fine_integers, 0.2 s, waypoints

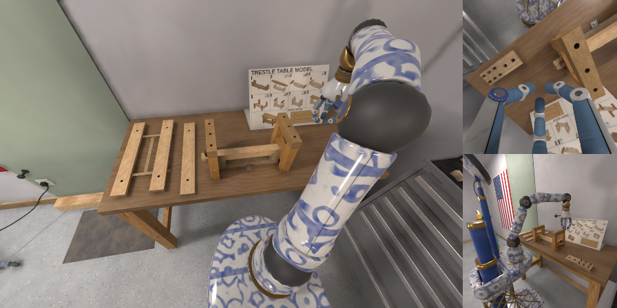R 447 -256 250, 0 1 -100, 89 45 0, 21, tips 0 -18 146, 15 9 146, -17 10 146. Base. Camera 16 140 642, 63 -9 -77, -14 -99 0
44668,-25601,25048,-16386,-26719,-84,2054,0,-1771,14592,1535,881,14550,-1689,956,14591,0,0,0

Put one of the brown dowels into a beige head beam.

43655,-28485,24726,-20161,-24010,-100,2263,0,-1943,14692,1637,957,14695,-1697,1003,14679,-15,-25,0
